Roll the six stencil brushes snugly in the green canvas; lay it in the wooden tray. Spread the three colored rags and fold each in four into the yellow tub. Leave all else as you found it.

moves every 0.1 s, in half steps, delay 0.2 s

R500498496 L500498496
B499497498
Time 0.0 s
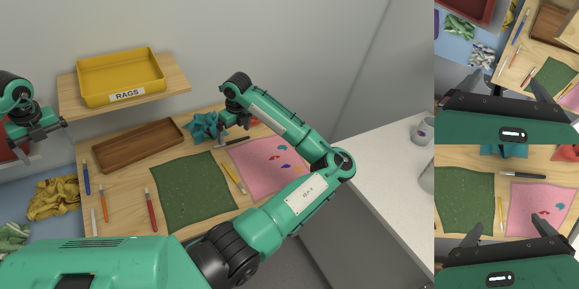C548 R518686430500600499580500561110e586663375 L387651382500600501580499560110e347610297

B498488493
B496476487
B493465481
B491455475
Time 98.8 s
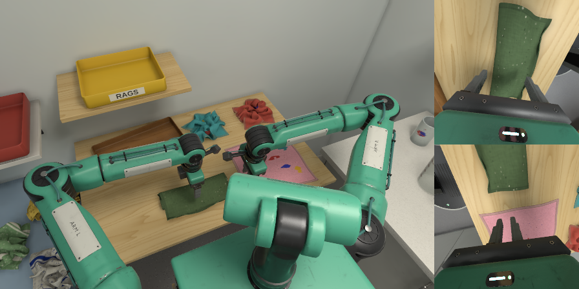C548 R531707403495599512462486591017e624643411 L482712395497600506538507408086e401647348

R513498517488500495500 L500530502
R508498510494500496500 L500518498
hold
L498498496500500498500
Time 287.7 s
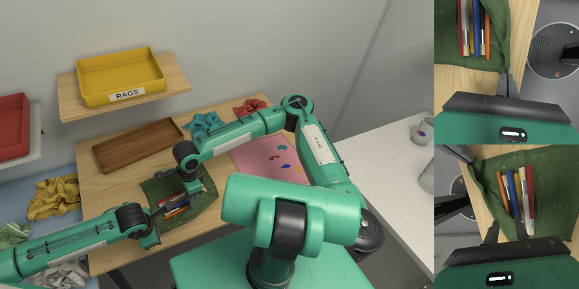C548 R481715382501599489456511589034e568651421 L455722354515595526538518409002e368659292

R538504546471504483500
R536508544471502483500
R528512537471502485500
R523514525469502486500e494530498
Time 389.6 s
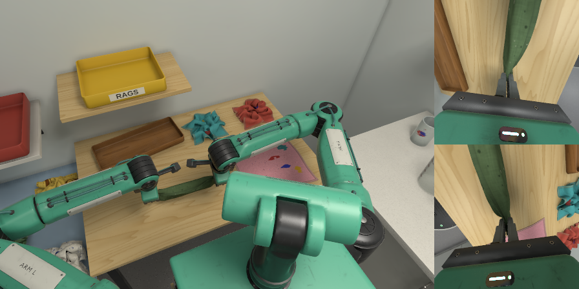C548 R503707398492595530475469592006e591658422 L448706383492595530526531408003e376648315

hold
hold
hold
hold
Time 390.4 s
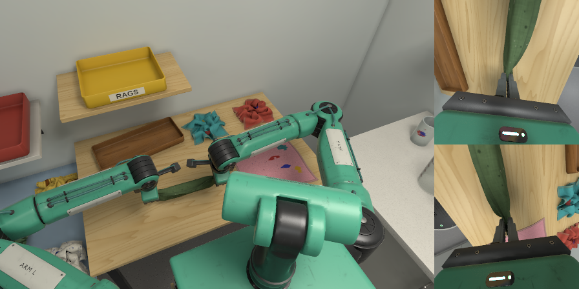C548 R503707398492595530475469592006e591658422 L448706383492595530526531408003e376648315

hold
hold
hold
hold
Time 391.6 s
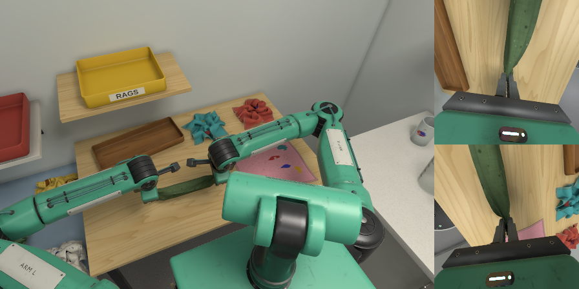C548 R502706399491595531474468591006e591658422 L447706384491595531526533409003e376648315

R478488531510494504500 L481490521512494503500
R476488531512494505500 L481490523512494503500
R475490529512494505500 L481490521510496504500
R476490531512494503500 L481490519510496504500
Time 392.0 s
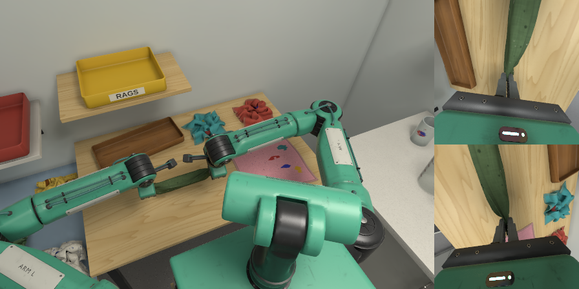C548 R497704406487592538471460587006e590657422 L443704389487592538528540413003e375648314

R474490531512494503500 L479490519512494503500
R473492529512496505500 L479492519512494503500
R473492527512496505500 L479492517510496505500
R471492525510494505500e488492501 L479492515510496505500
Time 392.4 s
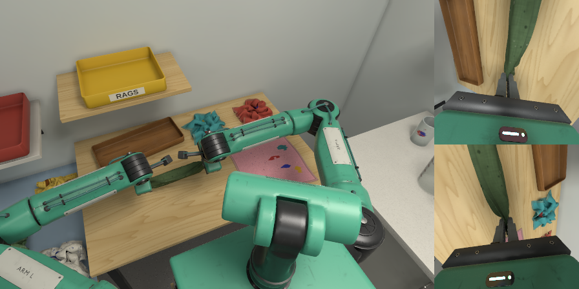C548 R491703413483588545469452582006e588656422 L439702393484588544530547417003e374648312

R469492528510494505500 L477492515512494505500e500498496
R471492527512494505500 L477492515512494505500
R471494527512494505500 L477494515510494504500
R471496525510494505490 L477496515510494504500
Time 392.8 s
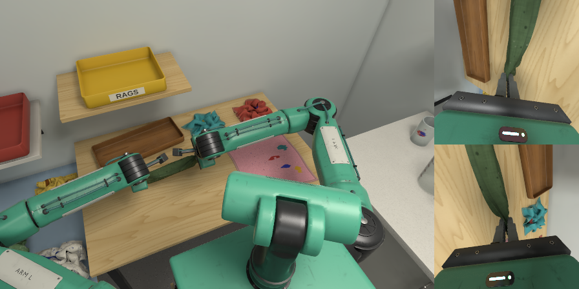C548 R484701420478583551468444577006e585655422 L433701397479584551531555423003e374648311

R469494528510494505500 L475494517510494505500
R471496529510494504500 L477494517510494505500
R473496529510496504500 L477496519510494504500
R473496529508496506500 L475496521510496504500
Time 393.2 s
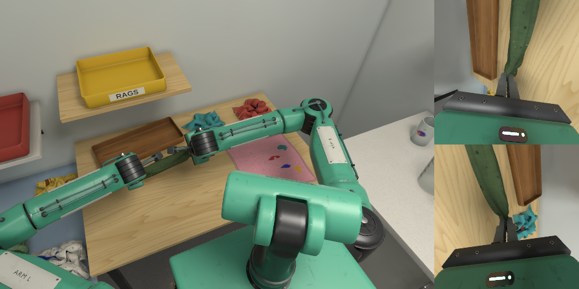C548 R478701426472578556466437570004e582655422 L428700401474579555533561428003e373649309

R473496529506494506500 L475496521508496506500
R473498529506494504500 L475496523508494506500
R473498529508494504500 L475496525508494506500
R473498529508496504500 L475498525508494504500
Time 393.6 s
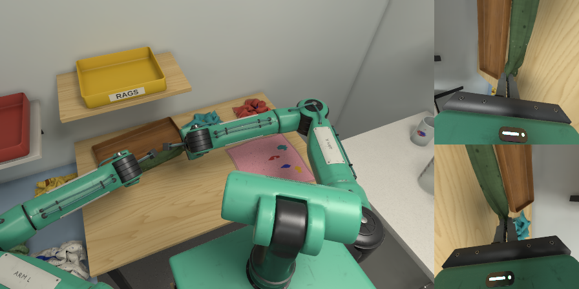C548 R471701433468574559466433566004e580656422 L422700406469575559533567433003e373650309

R475496527508496506500 L477496523508494504500e500500504
R479496525506496504500 L479496521508496504500e502500506
R485496521506496504500 L485496517506496504500e500502504
R491496514 L489498513504498504500
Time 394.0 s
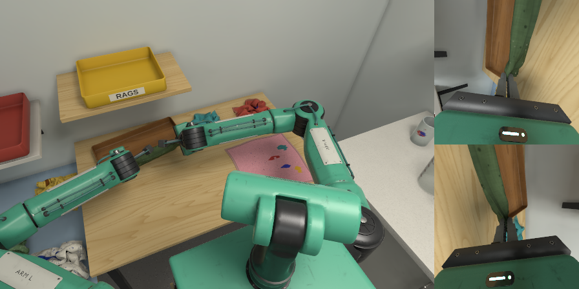C548 R465701439464570562466429561004e577657422 L416700412465570562534571439003e373651310

R496498506 L496496506504498502500
R500496500
L502496498500500500500
hold
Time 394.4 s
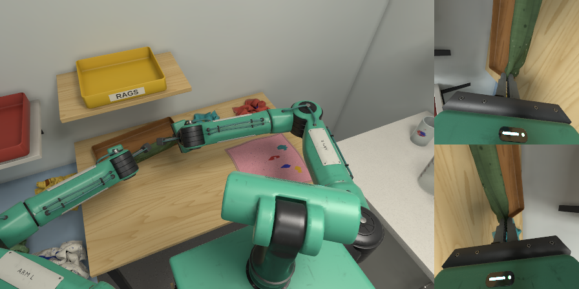C548 R463701442463568563466427559004e575658422 L414700414463568563535574442003e373652310

hold
hold
hold
hold
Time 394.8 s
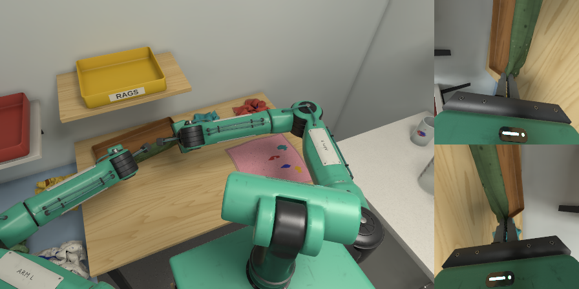C548 R463701442463568563466427559004e575658422 L414700414463568563534573441003e373651310

R504496498
hold
hold
hold
hold
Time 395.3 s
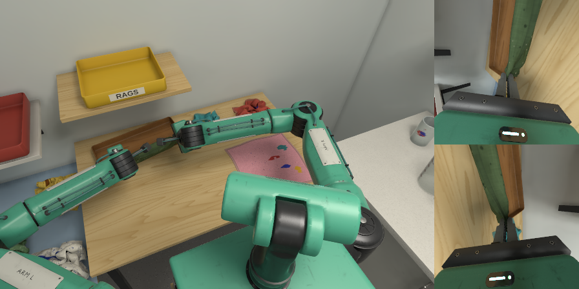C548 R463701442463568563466427559004e576658422 L414700414463568563534573441003e373651310

hold
hold
hold
hold
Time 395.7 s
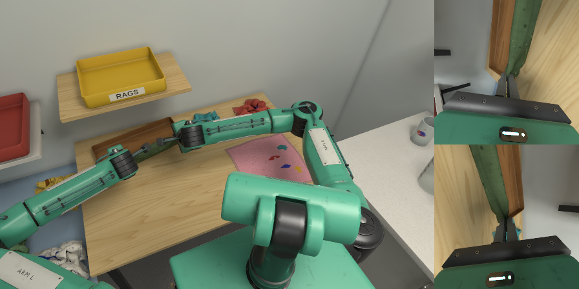C548 R463701442463568563466427559004e576658422 L414700414463568563534573441003e373651310

hold
hold
hold
hold
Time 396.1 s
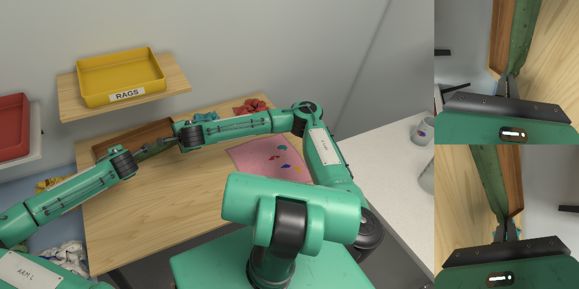C548 R463701442463568563466427559004e576658422 L414700414463568563534573441003e373651310

hold
hold
hold
hold
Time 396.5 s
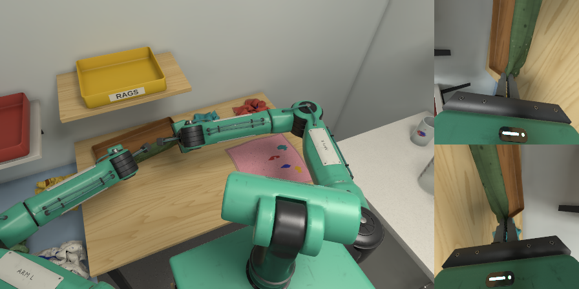C548 R463701442463568563466427559004e576658422 L414700414463568563534573441003e373651310

hold
hold
hold
hold
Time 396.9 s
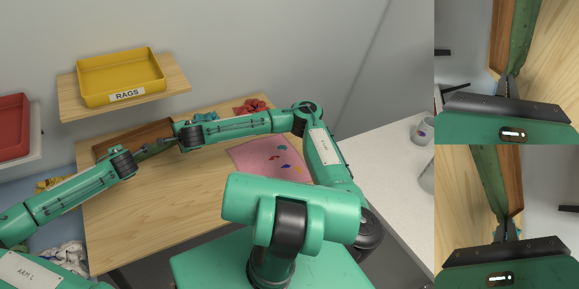C548 R463701442463568563466427559004e576658422 L414700414463568563534573441003e373651310

hold
hold
hold
hold
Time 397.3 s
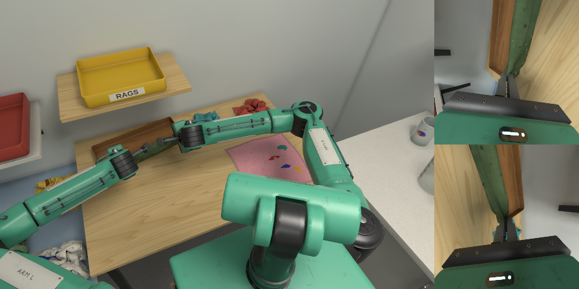C548 R463701442463568563466427559004e576658422 L414700414463568563534573441003e373651310

hold
hold
hold
hold
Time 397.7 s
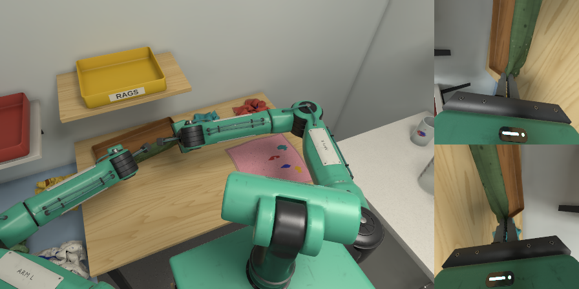C548 R463701442463568563466427559004e576658422 L414700414463568563534573441003e373651310

hold
hold
hold
hold
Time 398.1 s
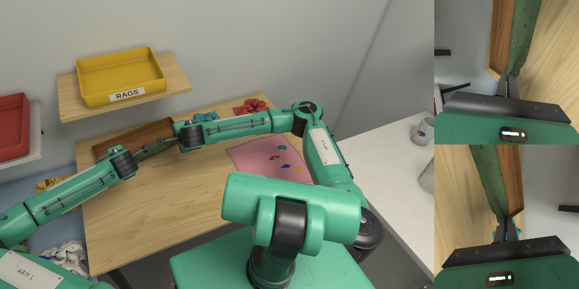C548 R463701442463568563466427559004e576658422 L414700414463568563534573441003e373651310

hold
hold
hold
hold
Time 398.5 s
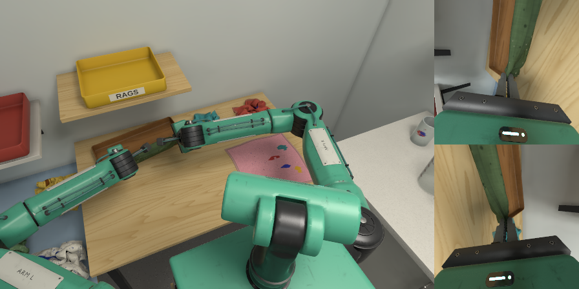C548 R463701442463568563466427559004e576658422 L414700414463568563534573441003e373651310

hold
hold
hold
hold
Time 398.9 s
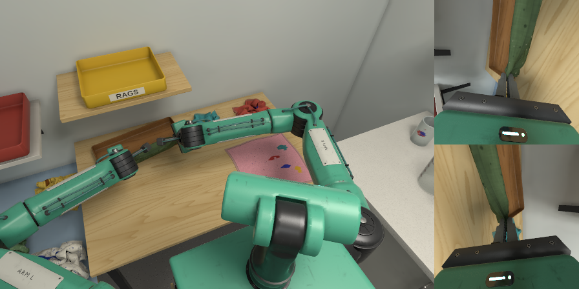C548 R463701442463568563466427559004e576658422 L414700414463568563534573441003e373651310

hold
hold
hold
hold
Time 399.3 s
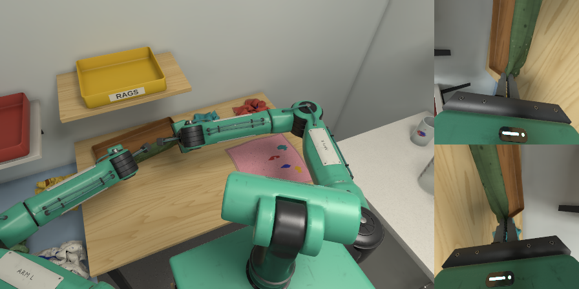C548 R463701442463568563466427559004e576658422 L414700414463568563534573441003e373651310

hold
hold
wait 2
R498498504502498500500 L498498502
R493498510 L492498508
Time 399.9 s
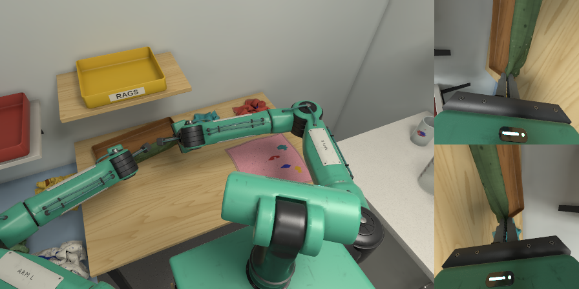C548 R463701442463568563466427559004e576658422 L414700414463568563534573441003e373651310

R487498515 L487498513
R483496517 L485498517502498502500
R483496519502498502500e484496499 L483498517
R485498519 L483496519
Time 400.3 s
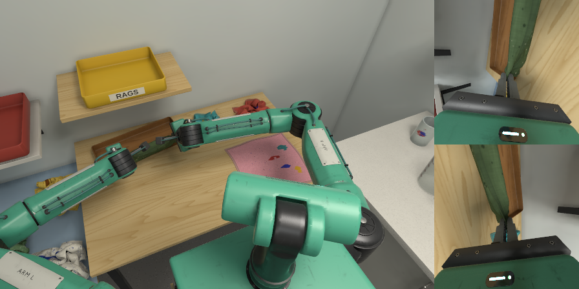C548 R461701444462568563465427558004e574658422 L412700416463568563534573441003e373652310

R487498519 L485496519502498500500
R487498519502500500500 L487498519
R485498521 L487498519
R485500521502498502500 L487498519502500502500
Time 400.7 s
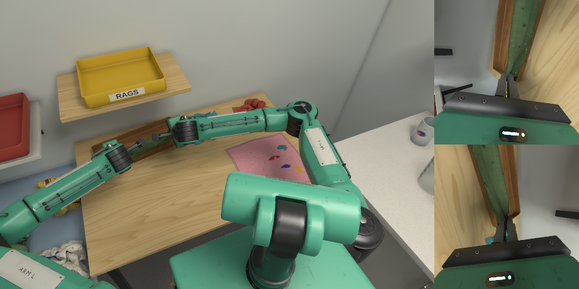C548 R457701449461567563465426558004e571657422 L408700421462567563535574442003e374652311

R487500523 L487502521
R487502523 L487504523
R489506523 L489506521
R491508518 L493510514500500500500e507498514
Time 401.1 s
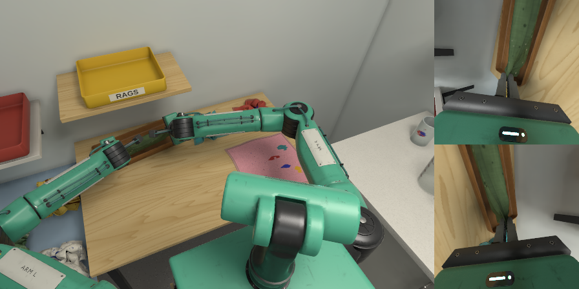C548 R453701454461567563465425557004e568658421 L404701425461567564535575443003e374653313

R495514512500500498500 L495514510498500498500e507498514
R498520506496500498500 L498518506496500498500e505510512
R500524504496500498500 L500524502496500498500e505514512
R500526502496500496500 L500526502496500496500
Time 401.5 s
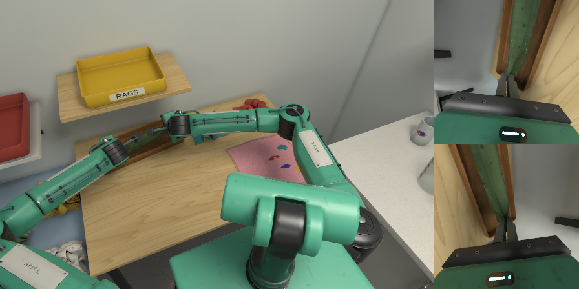C548 R451704458461567563464426557004e565660421 L402703429462567563535574443003e375653315

R500526502494500496500 L500524502494500496500
R500520502494500496500 L500518502494500496500
R502516502 L502514500
R502510500498500498500 L502508500498498498500
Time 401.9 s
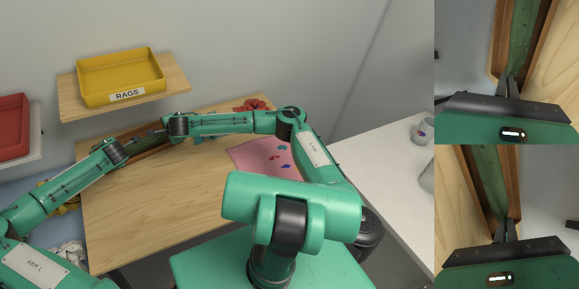C548 R450710459463571560463429560004e564662420 L401709430463571560537570439003e376655317

hold
L502498498
R504498498 L502498498
hold
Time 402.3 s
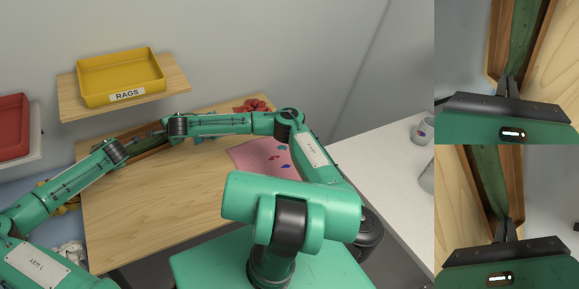C548 R450712460464573559462431562004e562663420 L401712431464573558539568438003e376656318

hold
R500502502498500500500 L500502502498502500500e500514506
R500506506496500498500 L498504504e502514508
R496508508496502496500 L496506508496500498500e505508512
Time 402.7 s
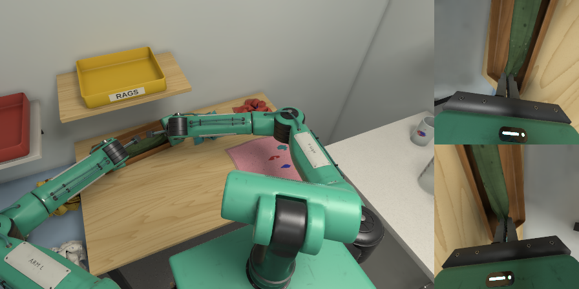C548 R450713460464573559461431562004e563663420 L401712430464573558538568438003e376656318

R495504510494502498500 L495504512496500496500e507500516
R495506514494500498500 L493506514496500496500
R493504516494500496500 L493504516494500496500
R491504516494500496500 L493502516494500496500
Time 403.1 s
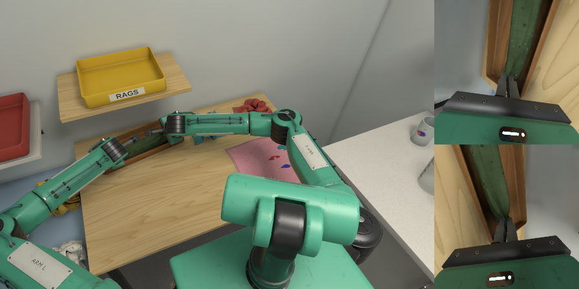C548 R449714461466575556461434564004e560664420 L400714432466575556539566436003e377658319

R491504514496500496500 L491502516494500496500
R493504514496500496500 L491504516494500496500
R493504514494500496500 L493506514494500496500
R495506516492500496500 L493506514494500496500
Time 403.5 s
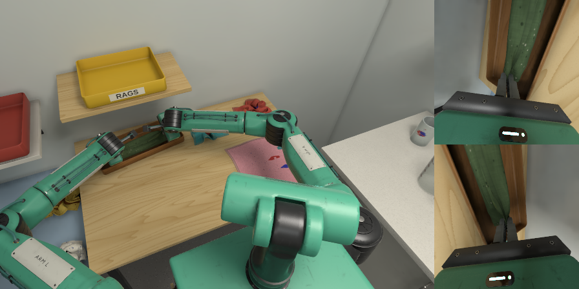C548 R447716465468579553459438567004e556665418 L398715436468579553541562433003e379658322

R493508516494500496500 L493506514494500496500
R493508514494500494500 L493508514492500496500
R495508512492500494500 L493510514492500496500
R495508512490500495500 L493510512490500495500
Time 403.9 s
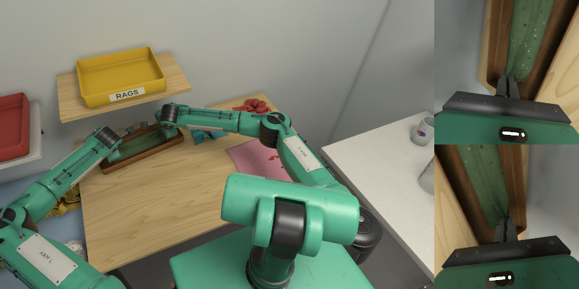C548 R444718469470582548457443570004e551666417 L396717440471582549543557430003e381658326

R495512512490500495500 L495510512490498495500
R496512510490500493500 L495510510490498495500
R498512506490500493500 L496510508490500493500
R500508502492500494500 L498506504492500494500
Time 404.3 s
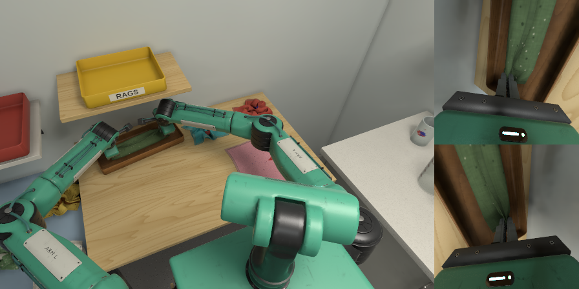C548 R442720472474587542455450574004e544666414 L393720443474587542545550426003e384659330

R502506500494500496500 L502504502494500496500
R504502500496500498500
L502500498498500500500
hold
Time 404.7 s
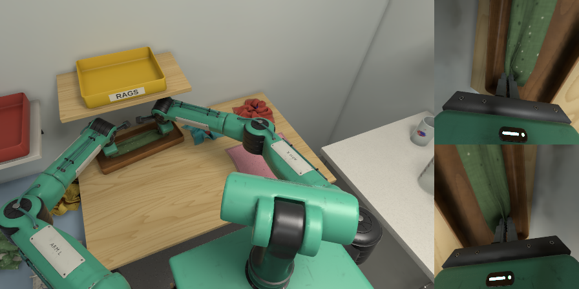C548 R441723473478591536453457577004e537667411 L393722445478590537547543423003e386660333

hold
hold
R504498498500500500510 L502498498500500500510
hold
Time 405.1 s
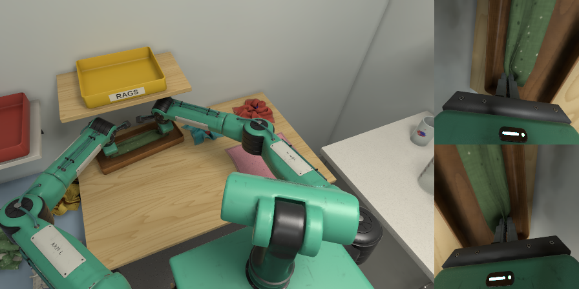C548 R441723474478591536453458578004e537667411 L393722445478591536547542422003e386660334

hold
hold
hold
hold
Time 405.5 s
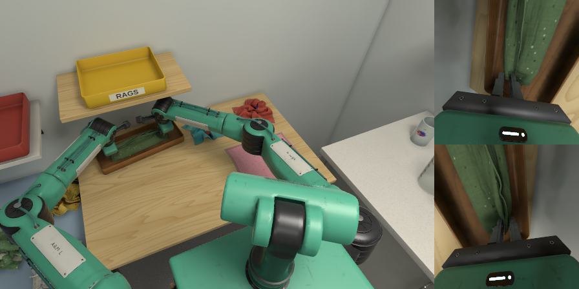C548 R442723474478591535453458578014e537667411 L393722445478591536547542422013e386660334

hold
hold
hold
hold
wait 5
